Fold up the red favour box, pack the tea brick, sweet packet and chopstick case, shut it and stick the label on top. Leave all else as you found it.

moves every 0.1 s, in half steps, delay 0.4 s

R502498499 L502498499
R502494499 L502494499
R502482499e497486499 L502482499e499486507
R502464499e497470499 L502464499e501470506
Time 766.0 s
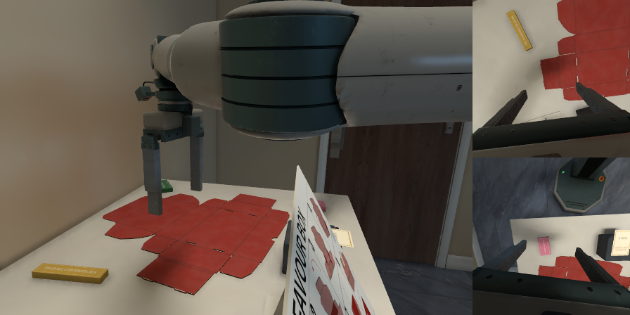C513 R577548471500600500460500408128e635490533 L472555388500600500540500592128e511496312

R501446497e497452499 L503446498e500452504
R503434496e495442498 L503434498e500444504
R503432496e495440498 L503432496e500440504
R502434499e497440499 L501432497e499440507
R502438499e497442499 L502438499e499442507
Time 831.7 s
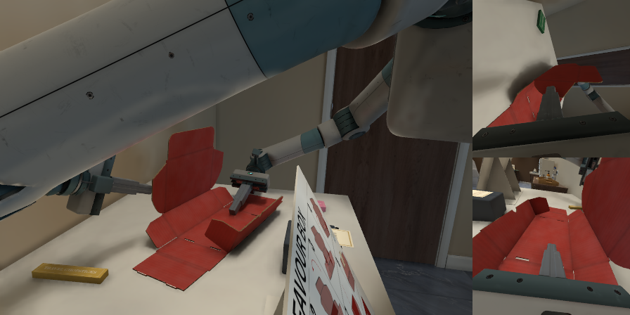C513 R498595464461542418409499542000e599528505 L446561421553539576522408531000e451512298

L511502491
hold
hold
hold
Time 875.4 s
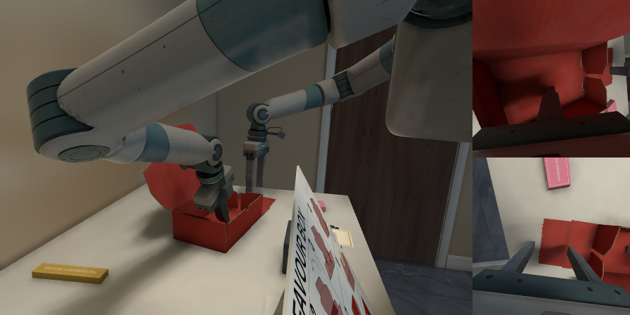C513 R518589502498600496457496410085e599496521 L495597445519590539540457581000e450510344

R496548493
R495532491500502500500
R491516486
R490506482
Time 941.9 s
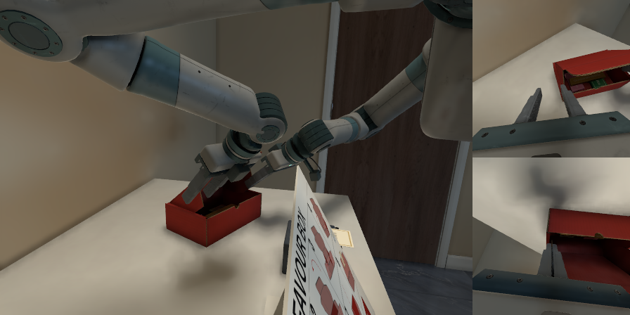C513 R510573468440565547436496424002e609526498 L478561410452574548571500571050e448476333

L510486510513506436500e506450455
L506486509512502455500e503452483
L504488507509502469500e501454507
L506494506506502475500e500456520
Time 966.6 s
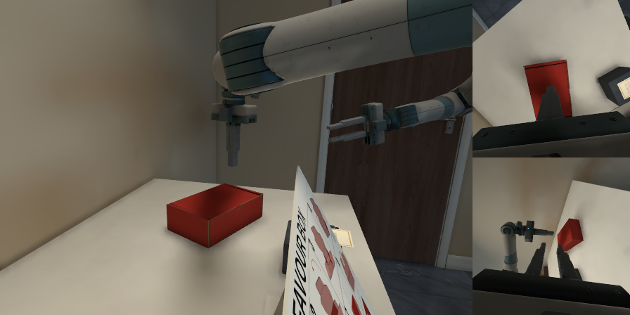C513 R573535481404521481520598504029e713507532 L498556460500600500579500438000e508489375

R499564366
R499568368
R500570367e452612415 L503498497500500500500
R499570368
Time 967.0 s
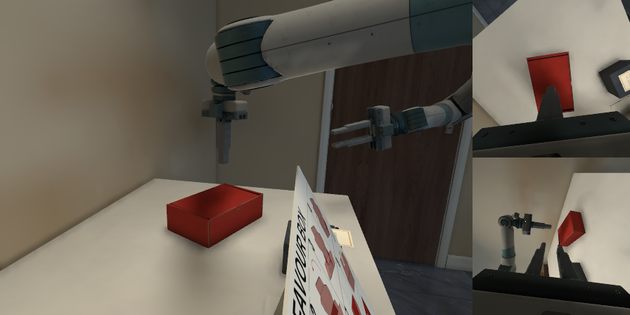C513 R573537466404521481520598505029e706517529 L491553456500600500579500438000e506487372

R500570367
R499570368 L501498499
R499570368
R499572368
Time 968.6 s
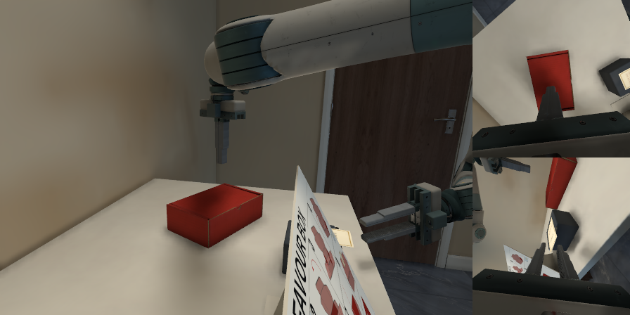C513 R571576400404521481520598505029e692565476 L491553456500600500578500438000e506487372

R501498501 L503496500
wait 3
R483502497 L503498500
R466506494
R455508491
R453510490
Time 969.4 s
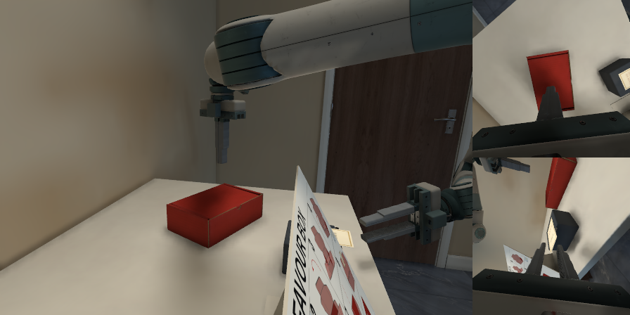C513 R571576400404521481520598504029e692565476 L491553456500600500578500438000e506487372

R458510491
R463508491
R475504494
hold
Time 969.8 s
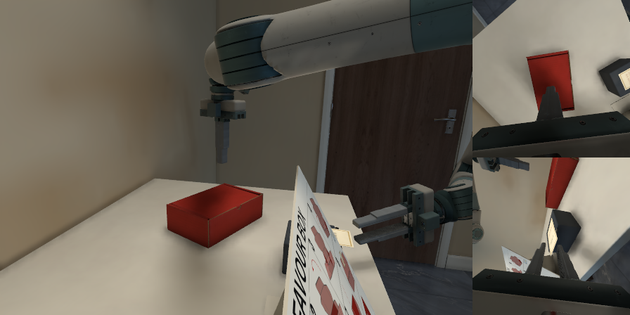C513 R566577399404521481520598505029e688566475 L491553456500600500578500438000e506487372

hold
R501498499500500500470
R503498500
hold
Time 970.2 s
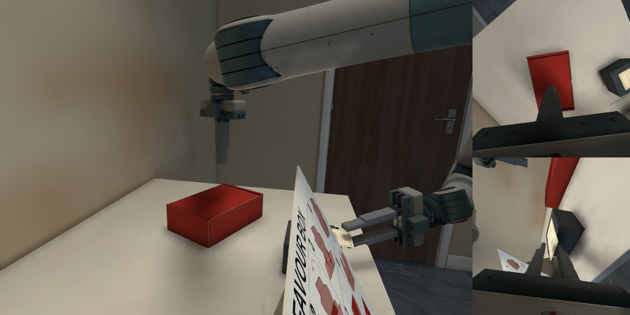C513 R560578398404521481520598504029e683567473 L491553456500600500578500438000e506487372

hold
hold
hold
hold
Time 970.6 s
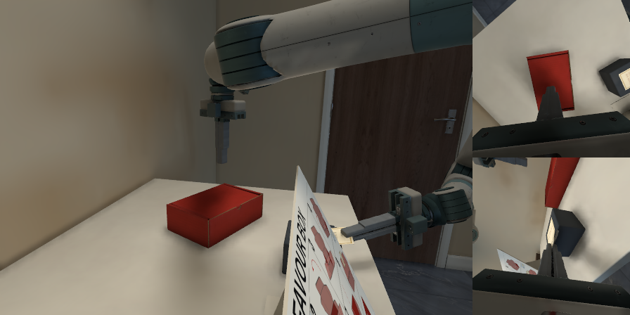C513 R560578398404521481520598504001e682567473 L491553456500600500578500438000e506487372

hold
R503498500504498499500
R510488501
R517474503e490492524
R527458504e494490528
R531444506e497490528
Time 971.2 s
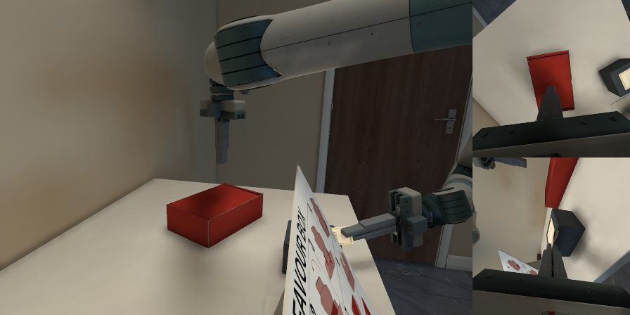C513 R560578398404520481520598502001e683567472 L491553456500600500578500438000e506487372

R534436506e500490525
R534434506
R527452504
hold
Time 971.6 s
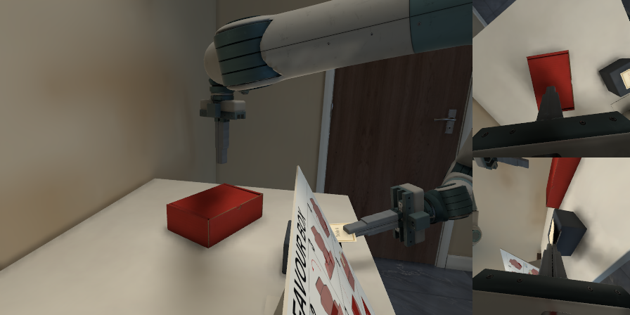C513 R562575398404521480521598504000e683566475 L491553456500600500578500438000e506487372

R507488501
hold
hold
hold
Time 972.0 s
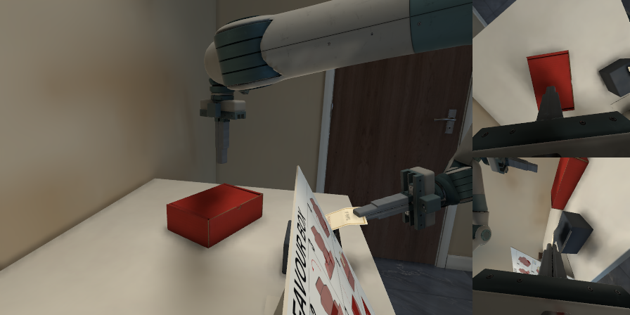C513 R567566399404521480521598504000e683565478 L491553456500600500578500438000e506487372

R465488527500508500500
R425478555500514500500
R390472579500520500500e415486517
R375472590500520500500e405480521
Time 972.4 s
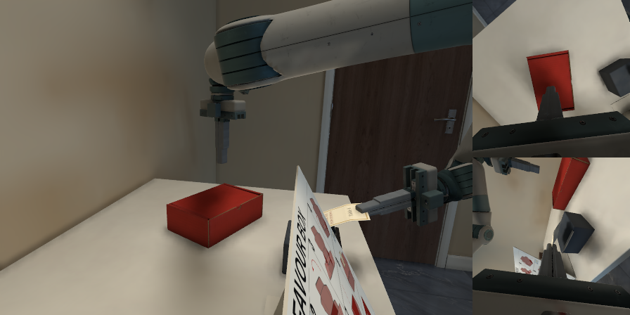C513 R567564399404521480521598504000e683565478 L491553456500600500578500438000e506487372

R374476592500520500500e405478521
R374482595500520500500e409478517
R377488595500522500500e414478510
R375494596500522500500
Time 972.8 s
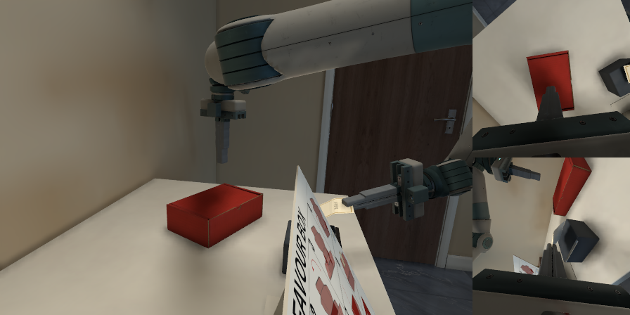C513 R559562406403521486521598503000e677564479 L491553456500600500578500438000e506487372

R377500595500522500500
R374506595500522500500
R377512595500522500500
R377516595500522500500e418476486
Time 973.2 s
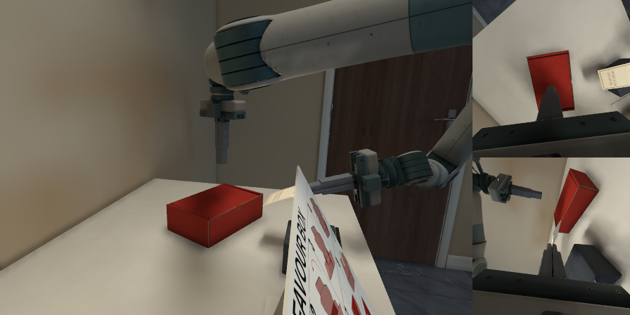C513 R538559420402521496521598501000e663561482 L491553456500600500578500438000e506487372

R380522595500522500500
R385528589500522500500
R415538565500516500500
R452546537500510500500 L503502500
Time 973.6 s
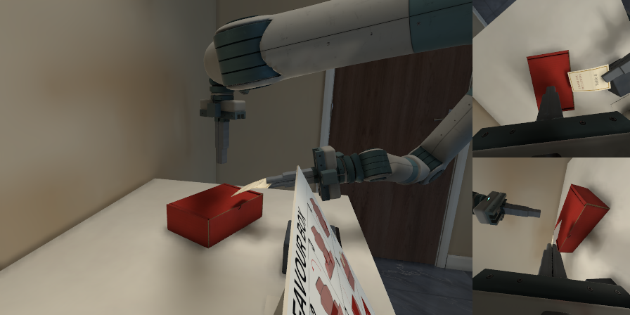C513 R518560435403521507521598498000e651558481 L491553456500600500578500438000e506487372

R489550511 L504528499
R507548499 L504560499
R513544493 L504586499
R511542492 L501598499
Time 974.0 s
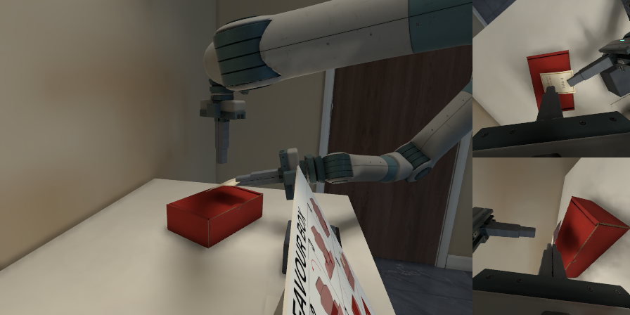C513 R499564449404521519521598496000e639555477 L491553456500600500578500438000e506487372

R508530494 L501592499
R506516497 L503582500
L506564500
L503546500
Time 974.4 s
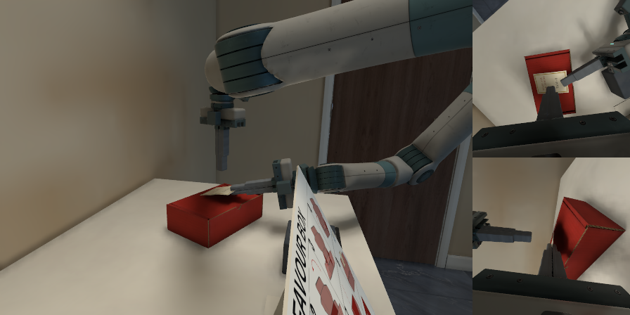C513 R498572450404521520520598495000e639557473 L491560456500600500578500438000e507491372

L503536500
L503528500e506508508
L503520500
hold
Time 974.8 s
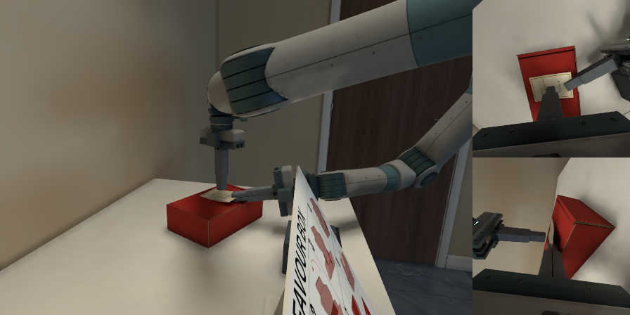C513 R499576449404521520521598495000e641558471 L491574456501600500578500438000e510498373

hold
hold
R501492499503500500512
R501490499
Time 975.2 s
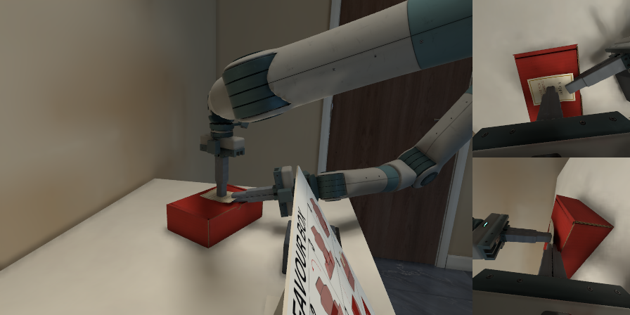C513 R499577450404522520521598495000e641558471 L491578456500600501578500438000e510499373

R501488499
R506486497503500503500
R516484490
R531490480501500501500e516506504
